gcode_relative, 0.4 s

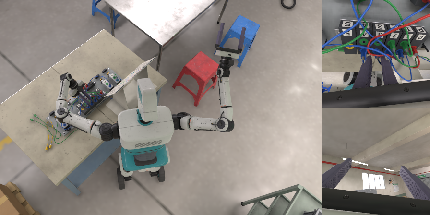R 382 -534 862, 74 -25 63, -13 -96 -23, 128. L 434 355 109, -32 -46 -83, 80 -60 2, 22. Base. Camera -562 187 1995, 41 -18 -90, -19 -98 10

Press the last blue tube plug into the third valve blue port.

T2 G91 G1 X-0.2 Y18.9 Z57.7 A9.7 B8.4 C31.3 S22.1
